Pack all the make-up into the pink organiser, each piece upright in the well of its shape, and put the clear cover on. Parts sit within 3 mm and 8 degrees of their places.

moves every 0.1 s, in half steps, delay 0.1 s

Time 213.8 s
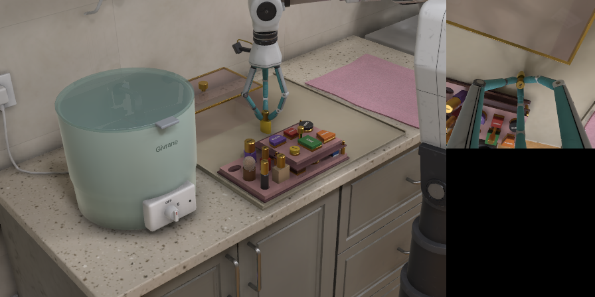C531 R519709633500600500590500544014t500486698i512507699m489506698e607627644

hold
Rt500516494i478487490
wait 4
R499496497
hold
hold
R499482497
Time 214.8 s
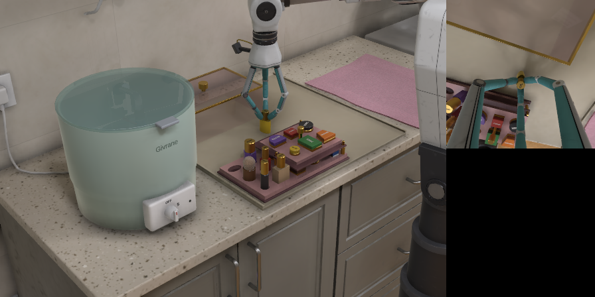C531 R519709633500600500590500544013t500487698i512507698m489506698e607627644

R500468496
R499452494500504500500
R498446492500508500500
R497442489500514500500
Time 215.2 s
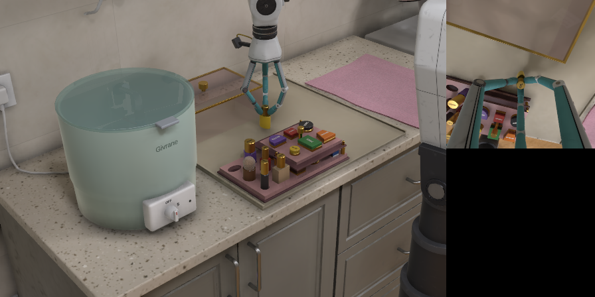C531 R518702633500600500591500542013t500487698i512507698m489506698e607625644

R495440485500518500500
R492442479500526500500
R489444472500530500500
R486450465500538500500
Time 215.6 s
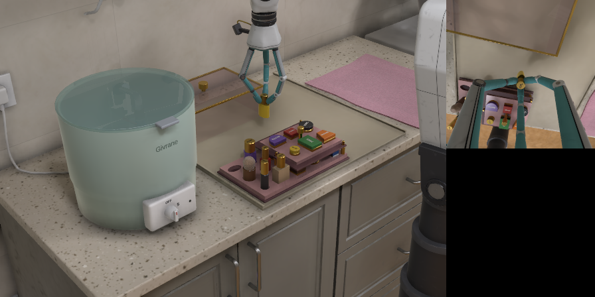C531 R517694631500600500595500531013t500487698i512507698m489506698e605622645

R487456461500542500500
R483462456500546500500
R482464453500548500500
R480470450500548500500
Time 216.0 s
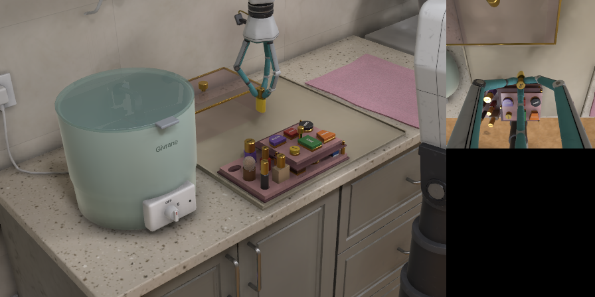C531 R515688624500600500600500507013t500487698i512507698m489506698e602620644

R479476447500548500500
R478482444500548500500
R478486444500548500500
R477488443500548500500
